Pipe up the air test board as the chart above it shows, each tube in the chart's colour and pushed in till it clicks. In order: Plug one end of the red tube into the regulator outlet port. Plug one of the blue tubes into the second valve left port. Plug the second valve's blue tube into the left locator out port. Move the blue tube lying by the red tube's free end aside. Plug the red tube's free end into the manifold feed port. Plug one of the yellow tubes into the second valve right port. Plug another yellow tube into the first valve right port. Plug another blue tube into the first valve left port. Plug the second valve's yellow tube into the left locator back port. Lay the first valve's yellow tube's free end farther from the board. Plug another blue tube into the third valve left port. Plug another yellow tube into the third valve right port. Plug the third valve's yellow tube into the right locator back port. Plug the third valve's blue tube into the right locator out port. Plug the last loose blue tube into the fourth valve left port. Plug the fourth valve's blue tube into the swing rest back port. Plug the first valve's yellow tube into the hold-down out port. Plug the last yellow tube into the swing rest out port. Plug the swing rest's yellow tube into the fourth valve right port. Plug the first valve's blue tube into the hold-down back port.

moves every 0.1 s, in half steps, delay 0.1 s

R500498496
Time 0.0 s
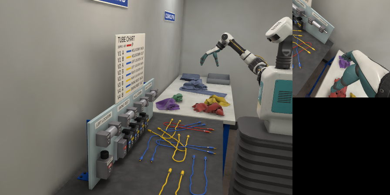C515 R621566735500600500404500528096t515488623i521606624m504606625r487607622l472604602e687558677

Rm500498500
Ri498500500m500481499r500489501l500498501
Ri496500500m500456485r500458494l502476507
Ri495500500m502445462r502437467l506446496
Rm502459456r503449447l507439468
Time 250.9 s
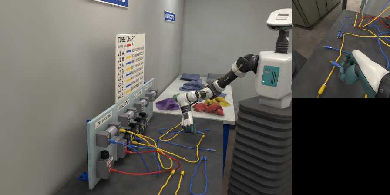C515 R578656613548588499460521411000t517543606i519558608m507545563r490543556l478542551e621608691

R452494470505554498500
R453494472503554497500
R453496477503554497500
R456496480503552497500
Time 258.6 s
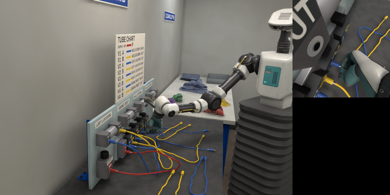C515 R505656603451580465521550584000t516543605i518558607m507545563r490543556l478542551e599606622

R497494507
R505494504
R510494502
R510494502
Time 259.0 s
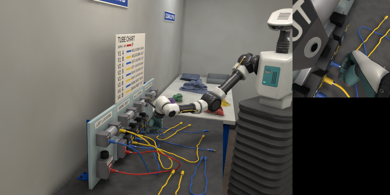C515 R505656604450579465521550584000t516543606i519558608m507545563r490543556l478542551e601608623

hold
hold
R506494501t506524481
hold
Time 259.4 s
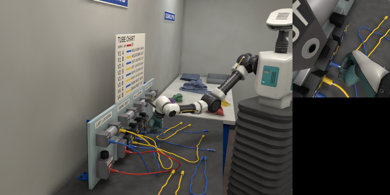C515 R506656604450579465521550584000t516543606i519558608m507545563r490543556l478542551e601609623

Rt505521483i504479485m500500501r500500501l500500501
R504496500t503509492i502489492m500499505r500498503
Rt502493499i500502498m500499509r500499505l501498504
R502496501t501486501i499507500m500501507r500498505l501497507
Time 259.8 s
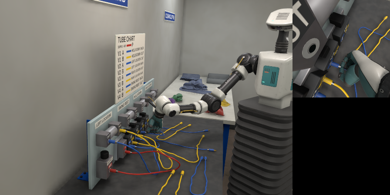C515 R506656604450579465521550584000t517541606i518558607m507544568r490541559l478541552e601609623

Rt501485501i499508500m500500507r500499504l501498506
R503494499t500490501i499506501m500499503r500500502
R503494499t500497500i500501500m500499502r500500502l500500502
R503492499t500501500r500500502
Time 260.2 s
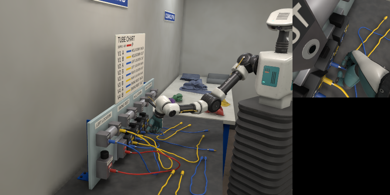C515 R506655604450579465521550584012t518528607i518565607m507543574r490541563l479539558e601609623

R505488498r500499503
R511478496r500500502
R521462503503502499500
R530440516507504499500
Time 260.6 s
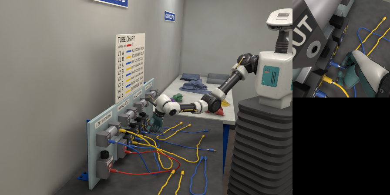C515 R507652604450580466521550584010t518529607i518565607m507543574r490540566l478539559e602609623

R537442545514508498500
R538466585521516497500
R538498616527520493500
R536516628529522494500
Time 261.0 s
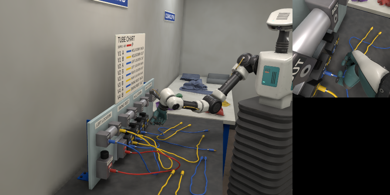C515 R514645619450584481530538588010t518529607i518565607m507543574r490541566l478539559e604613631

R532522613527518495500
R528518589521516497500
R519510559515510496500
R514504533508506497500
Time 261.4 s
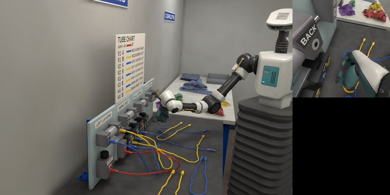C515 R519650638452588499541523588010t518529607i518565607m507543574r490541566l478539559e606616641

R508502517505504498500
hold
hold
hold
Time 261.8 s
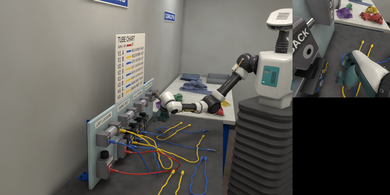C515 R520650641453588502542521588010t518529607i518565607m507543574r490541566l478539559e607617642

hold
B503504495
B510511486
B517519475
B524527466
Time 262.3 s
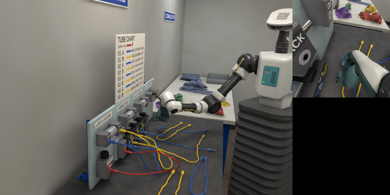C515 R521650643453588504547521586010t518529607i518565607m507543574r490541566l478539559e608617639

B530534457
B536539450
B541543444
B545547439
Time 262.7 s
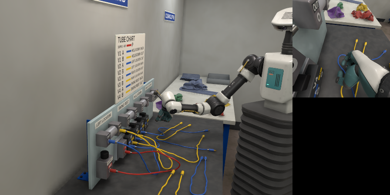C515 R525650643453588510558521579010t518529607i518565607m507543574r490541566l478539559e610617628

B546548436
B547549434
B547549435
B546549436
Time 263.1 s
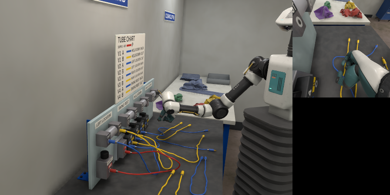C515 R531650645457588520573521565010t518529607i518565607m507543574r490541566l478539559e612617614

B543545440
B540541445
B534536452
B528531459
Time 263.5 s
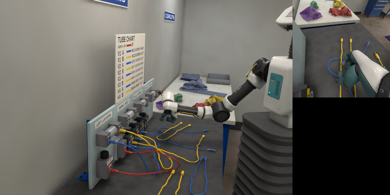C515 R535650646460588526582521554010t518529607i518565607m507543574r490541566l478539559e610616602

B522525468
B515517479
B507508489
hold
